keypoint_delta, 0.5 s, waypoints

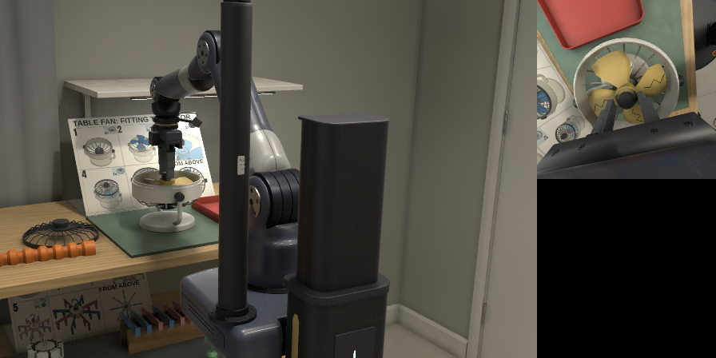R -266 417 1766, 0 100 -1, 50 -1 -86, 40. Base. Camera 1416, 1 24 97, 100 -3 0

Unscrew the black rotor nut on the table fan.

R501500500563499499435499503 B500500500
